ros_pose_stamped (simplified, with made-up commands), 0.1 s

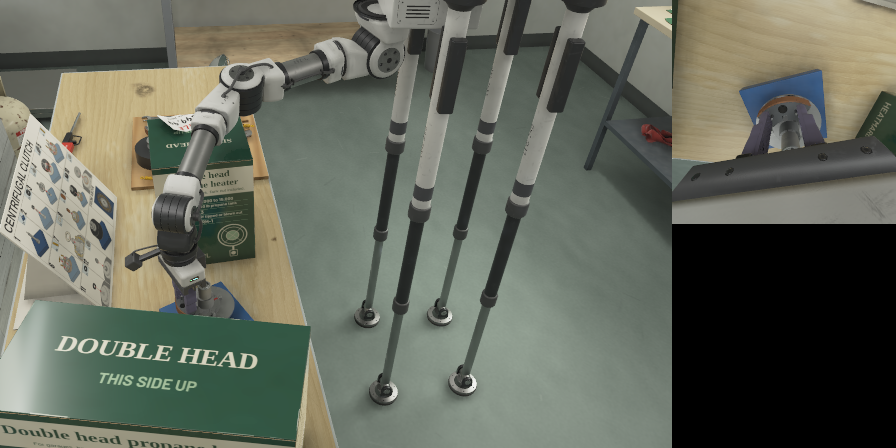R 688 493 103, 1 -1 -100, 49 -87 1, 36. Base. Camera 556 1378 1035, -14 -76 -64, -99 13 6
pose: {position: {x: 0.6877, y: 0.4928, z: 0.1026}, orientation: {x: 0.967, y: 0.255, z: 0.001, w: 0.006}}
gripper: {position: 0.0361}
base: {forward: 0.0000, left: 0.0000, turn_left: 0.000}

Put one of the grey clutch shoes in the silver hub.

pose: {position: {x: 0.6869, y: 0.4921, z: 0.0974}, orientation: {x: 0.966, y: 0.257, z: 0.002, w: 0.006}}
gripper: {position: 0.0253}
base: {forward: 0.0001, left: -0.0001, turn_left: 0.000}
